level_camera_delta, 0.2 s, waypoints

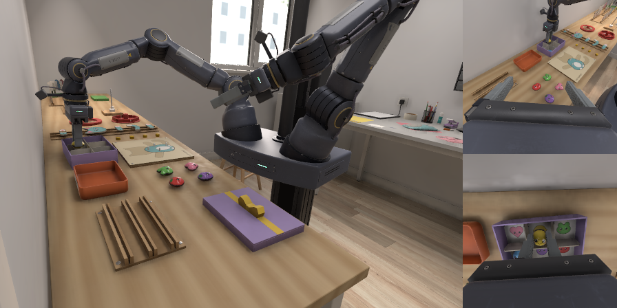R -478 275 841, -5 100 -4, -60 0 80, 25. L -12 93 675, -83 53 18, 25 6 97, 110. Base. Camera 1115, 2 32 95, 100 -7 0

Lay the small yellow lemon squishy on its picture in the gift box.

R500520500500500500499 L500500500500500500500 B500500500
